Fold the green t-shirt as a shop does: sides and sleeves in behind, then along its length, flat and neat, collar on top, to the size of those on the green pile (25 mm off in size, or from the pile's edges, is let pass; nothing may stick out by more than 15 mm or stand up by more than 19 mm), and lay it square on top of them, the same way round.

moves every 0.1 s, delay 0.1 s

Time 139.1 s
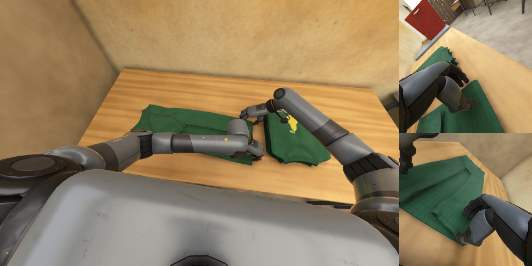C562 R571655351500600499402500520044t517517623i526577625m506577624r485577621e611583266 L562655302500600500402500520043t517483623i526423625m506424624r485423621e451603296 E509562

R501506500 L500506499
R501505500 L500506500
R501504500 L500505500
R500503500 L500503499
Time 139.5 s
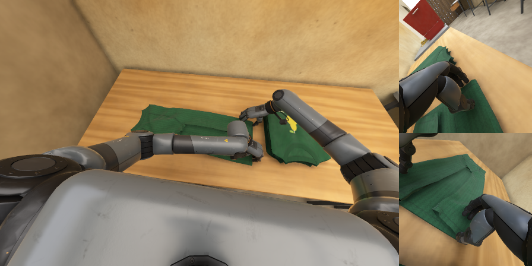C562 R571657351500600499402500520044t517517623i526577625m506577624r485577621e610584266 L562657301500600500402500521043t517483623i526423625m506424624r485423621e451603295 E509562

hold
hold
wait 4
R500501500 L500501500
R500502500 L500503500
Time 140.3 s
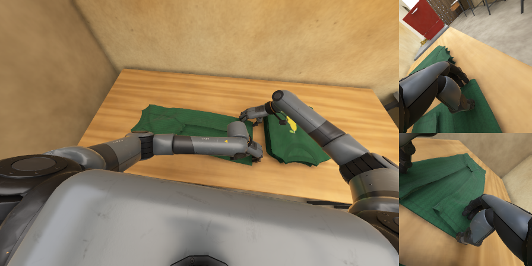C562 R572658351500600499402500520044t517517623i526577625m506577624r485577621e609584266 L562658301500600500402500521043t517483623i526423625m506424624r485423621e451603295 E509562

R500503500 L500503500
R500503500 L500503500
R500503500 L500503500
R500503500 L499504500
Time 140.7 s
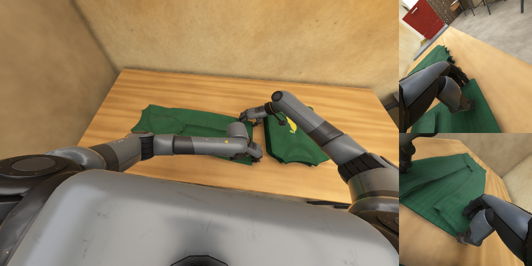C562 R572659351500600499402500520044t517517623i526577625m506577624r485577621e609584266 L562659301500600500402500520043t517483623i526423624m506423624r485423621e451603295 E509562

R500504500 L499504500
R500504500 Lm500499501
R500504500 Lt500501501
hold
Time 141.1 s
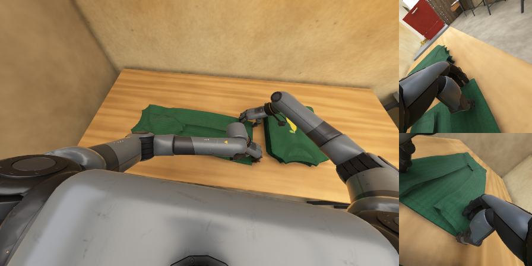C562 R572660351500600500402500520044t517517623i526577625m506577624r485577621e609585267 L562660301501600500402501521043t517483623i526423624m506423624r485423621e452603295 E509562

L500504500
hold
hold
Rt500500501m500501501 Li500499501m500499501
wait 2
Lm500499500
hold
